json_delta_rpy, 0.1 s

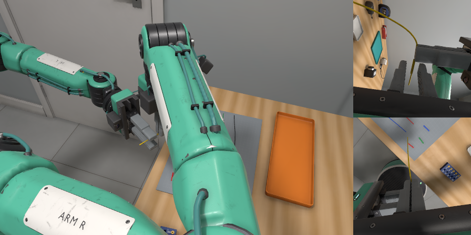R 321 -448 1024, -5 3 -100, -54 -84 0, 1. L 292 -433 1014, -54 -84 0, 1 -1 100, 20. Camera -70 -609 1506, 65 21 -73, 32 -95 1

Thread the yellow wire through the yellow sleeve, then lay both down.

{"right": {"grip": 0.03}}
